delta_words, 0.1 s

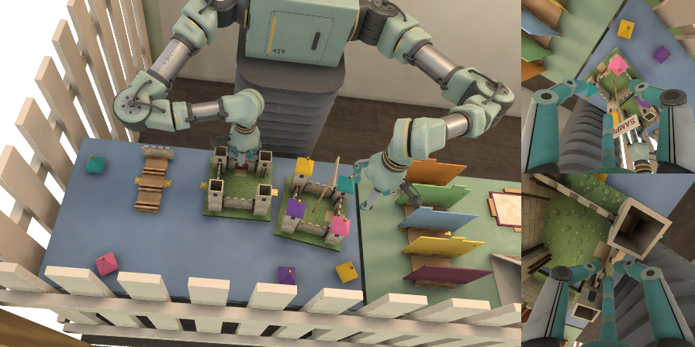R 64 1049 637, 3 100 -5, 12 4 99, 20, tips 0 -19 146, 15 9 146, -15 9 146. L 366 841 431, 0 100 0, -43 0 -90, 68, tips 0 42 147, 36 -21 147, -36 -21 147. Base. Camera 1129, 10 87 48, 99 -11 0

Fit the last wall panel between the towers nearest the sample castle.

R left 4 up 40 near 3 tipaway 0 open 1t500500500i501500500m500500500 L right 0 tipaway 0 open 1t500500499i501500500m499500500 B500500500
